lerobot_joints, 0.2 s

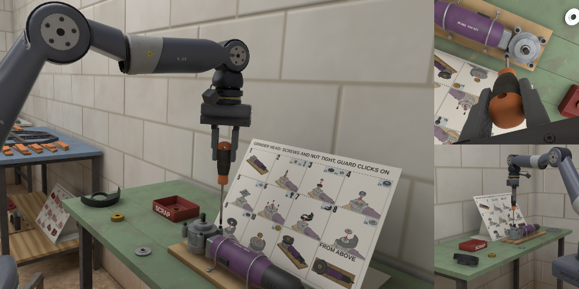R joints -8 41 45 0 94 -54, 609 82 256, 1 0 -100, -88 47 -1, 31. Torso joints 453. Camera 348 -617 411, 32 93 -17, 95 -32 6
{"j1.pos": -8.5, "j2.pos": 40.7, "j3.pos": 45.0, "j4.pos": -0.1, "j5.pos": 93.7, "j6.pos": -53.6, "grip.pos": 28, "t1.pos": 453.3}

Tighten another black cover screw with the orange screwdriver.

{"j1.pos": -8.5, "j2.pos": 41.2, "j3.pos": 44.1, "j4.pos": -0.3, "j5.pos": 94.4, "j6.pos": -83.3, "grip.pos": 0, "t1.pos": 453.4}
